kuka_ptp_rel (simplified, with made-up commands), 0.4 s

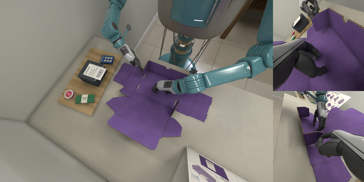R joints 21 40 -24 106 73 -66 -20, 419 -172 49, -18 25 -95, 64 77 8, 0, tips 33 78 95, 28 110 122, 5 41 64. L joints 56 23 -64 78 74 -57 -39, 500 36 17, 1 -1 -100, -19 98 -1, 37, tips 16 -26 123, 21 -80 125, 4 -76 125. Torso joints 302. Base. Camera 753 84 657, -28 -26 -93, -48 87 -10

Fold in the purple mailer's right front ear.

R: PTP_REL {A1 7.26, A2 -3.07, A3 -6.17, A4 -2.61, A5 -0.35, A6 -4.73, A7 -10.69}
R: SET_index({index_x 0.1, index_y -0.6, index_z -1.1})
L: GRIP(42.3)
L: SET_thumb({thumb_x -1.0, thumb_y 11.6, thumb_z 2.2})
L: SET_index({index_x 0.0, index_y -3.3, index_z 0.1})
L: SET_middle({middle_x 0.0, middle_y -3.4, middle_z 0.0})
